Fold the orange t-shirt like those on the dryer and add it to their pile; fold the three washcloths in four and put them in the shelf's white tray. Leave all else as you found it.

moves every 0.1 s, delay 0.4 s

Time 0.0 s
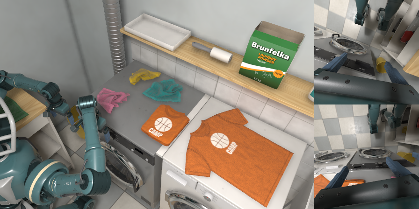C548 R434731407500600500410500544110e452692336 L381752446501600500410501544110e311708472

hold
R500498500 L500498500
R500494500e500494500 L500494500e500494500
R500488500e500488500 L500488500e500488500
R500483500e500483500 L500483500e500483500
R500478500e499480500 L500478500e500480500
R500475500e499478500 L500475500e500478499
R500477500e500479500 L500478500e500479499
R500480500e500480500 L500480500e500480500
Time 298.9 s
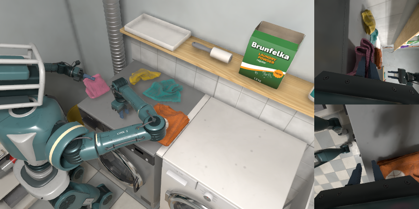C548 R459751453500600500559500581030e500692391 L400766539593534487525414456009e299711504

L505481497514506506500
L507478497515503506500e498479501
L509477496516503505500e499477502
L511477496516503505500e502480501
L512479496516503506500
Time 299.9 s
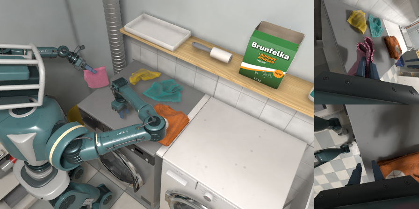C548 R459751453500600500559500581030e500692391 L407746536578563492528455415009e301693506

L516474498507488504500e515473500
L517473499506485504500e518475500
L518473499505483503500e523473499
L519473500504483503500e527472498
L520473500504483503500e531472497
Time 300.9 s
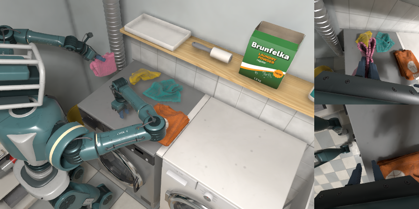C548 R459751453500600500559500581030e500692391 L425719534560572535559490420009e319665506

L510488501502492501500
L507492501501495501500
L503496501501497501500
hold
hold
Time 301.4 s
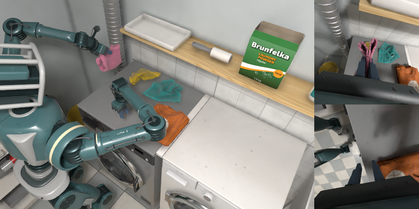C548 R459751453500600500559500581030e500692391 L434707534546571553577498436009e336654502

L500501500
hold
hold
L500501501
hold
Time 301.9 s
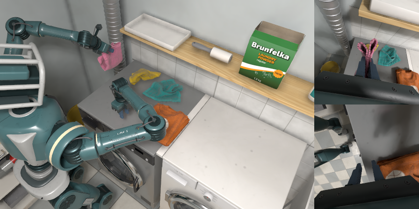C548 R459751453500600500559500581030e500692391 L437704534542571557581500441009e340653501

hold
hold
hold
hold
hold
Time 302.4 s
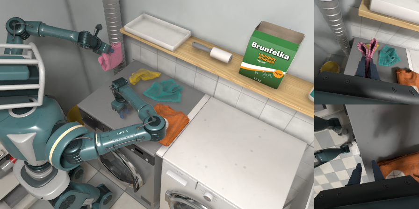C548 R459751453500600500559500581030e500692391 L437705534542571557581500441009e340653501

L503494500
L506487499
L511478499
L514472499
L517467499
L519463499
L519462499e520490487
L518463498e521490486
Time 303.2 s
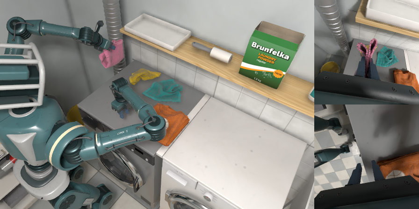C548 R459751453500600500559500581030e500692391 L440699534542571557581499441009e342652500

L519463498501499500500e523492485
L519463499
L517465500
L515469500
L512476500
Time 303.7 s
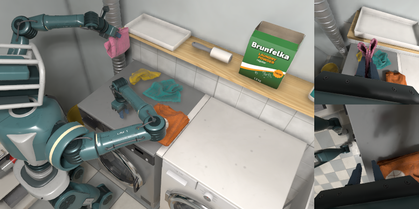C548 R459751453500600500559500581030e500692391 L450678534542571557581499441009e352647494

L508484500
L504493500
L501498500
hold
hold
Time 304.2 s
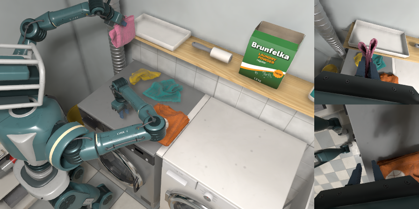C548 R459751453500600500559500581030e500692391 L458662533541571557581500441009e365646486

hold
hold
L500499500
L500498500
hold
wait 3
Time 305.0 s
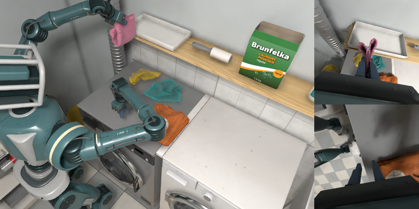C548 R459751453500600500559500581030e500692391 L459660533541571557581500441009e367646485

hold
hold
hold
L498500501
L497500502 B500500499
L496500502500499500500 B500500497
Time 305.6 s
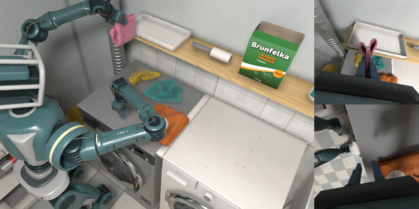C548 R459751453500600500559500581030e500692391 L459660533541571557581500441009e367646485

L496500502 B500499496
L495500503500498500500 B500499495
L493500504 B500499494
L491500505500498500500 B501499492
L490500506500497500500 B501499491
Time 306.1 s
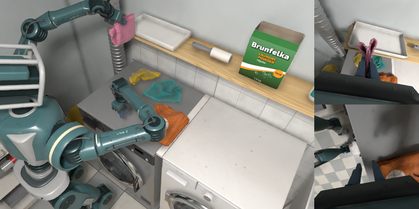C548 R459751453500600500559500580030e500692391 L459660533542571557581500441009e367645486

L490500506 B500499490
L487500507501497501500 B500499489
L485499507501497501500 B501499488
L485500508500497500500 B501499487
L485501509500497500500 B501498487
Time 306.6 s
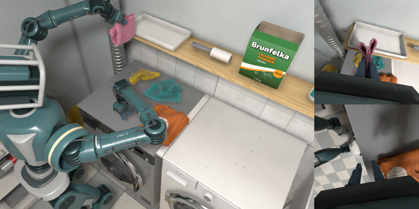C548 R461751450500600500562500579030e501692387 L459660533542571557581499442009e366645487

L483500510500496500500 B500498485
L482499510500496500500 B500498484
L481499510500496501500 B501498483
L480500511500496501500 B501498482
L480501512500496500500 B501498482
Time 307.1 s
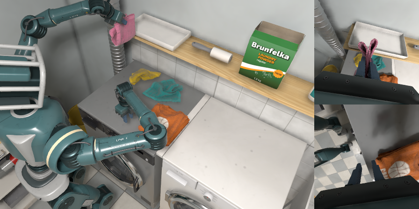C548 R465751446500600500565500576030e501692381 L458660534542571557581500442009e365644490

L478500512500495500500 B501498481
L477499512500495500500 B501497480
L477500513500495500500e481497503 B501497479
L476500513500495501500 B501497478
L475500513500495501500 B501498478
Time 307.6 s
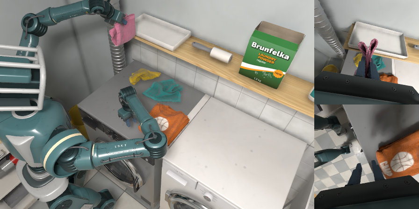C548 R469751440500600500570500572030e501692372 L459660533541571557581500442009e365643493

L474500514500495500500 B501498478
L474500515500495500500 B501497477
L474500515500495500500 B501497476
L474500514500495501500 B501497476
L473499514500495501500 B501497476
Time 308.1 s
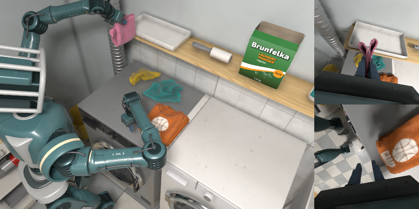C548 R474751431500600500576500565030e501692361 L459660533541571557581500442009e364643497

L472500515500494500500 B501497476
L473500515500494500500 B501497476
L473499515500495500500 B501497476
L472500515500494500500e478502504 B501497475
L472500515501494501500e478502503 B501497475
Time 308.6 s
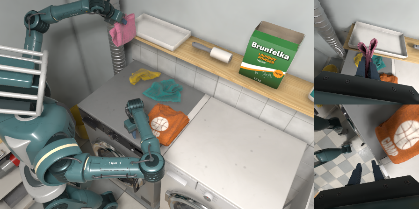C548 R479751421500600500581500558030e499692350 L459660533541571557581500441009e365644501

L472500515501494501500e480505504 B501497475
L472500516500494500500e480507505 B501497475
L473500516500495500500e480506505 B501497475
L473499515500495500500 B501497476
L473500514500494501500 B501497476
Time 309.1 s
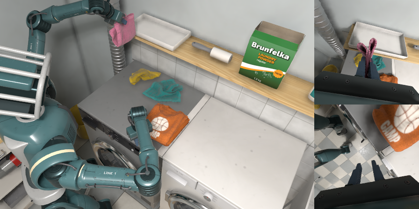C548 R483751410500600500587500550030e496692337 L459660533541571558581500442009e365646504

L474500514500495501500 B501498476
L474500514500495500500 B501498476
L474499514500495500500 B501497478
L475500514500495501500 B501497478
L476500513500495501500 B501497478
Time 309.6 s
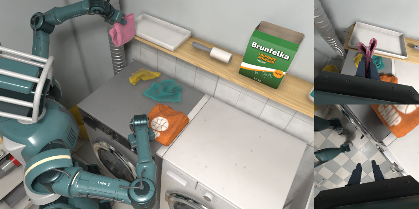C548 R486751399500600500591500542030e492692325 L459660533541571557581500442009e367650507

L477500513500495500500 B501497478
L477500513500495500500 B501498480
L478500513501495500500e486508503 B501498480
L478500512500495500500e485507502 B501498481
L480499511500496500500 B501498482
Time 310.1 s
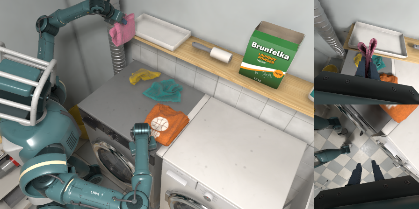C548 R487751389500600500594500534030e487692315 L459660533541571557581500441009e370655511

L481499511500496501500 B501498483
L482500511500496501500 B500498483
L482500510500496500500 B500498484
L483500509501496500500 B501498485
L485500508501497500500 B501498486
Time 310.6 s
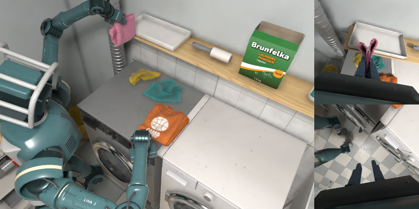C548 R488751380500600500596500527030e482692306 L459660533542571557581500441009e373660513

L487500508500497501500 B501498487
L487499507500497500500 B500499489
L488500506500497500500 B500499490
L489500506 B500499490
L491499506500498500500 B501499491
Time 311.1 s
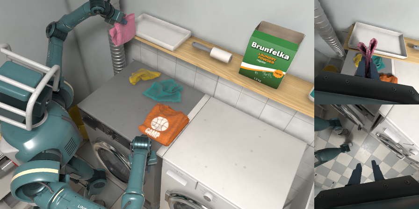C548 R488751374500600500598500522030e478692299 L459660533542571557581500441009e377665514

L493500504500498500500 B501499493
L494500504 B500499494
L494500503500498501500 B500499495
L495500502 B500500497
L498500502 B500500498
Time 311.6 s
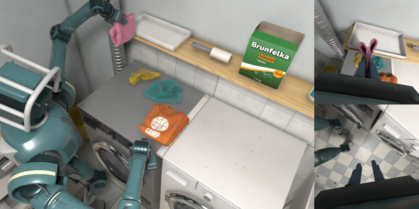C548 R488751369500600500598500517030e475692295 L459660533542571557581499441009e380669515

hold
hold
hold
hold
hold
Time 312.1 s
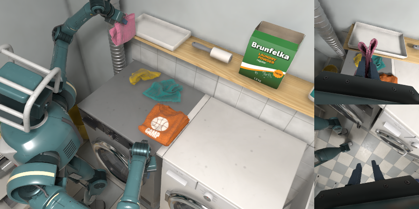C548 R488751367500600500599500516030e474692293 L459660533541571557581500441009e382671516

hold
hold
hold
hold
hold
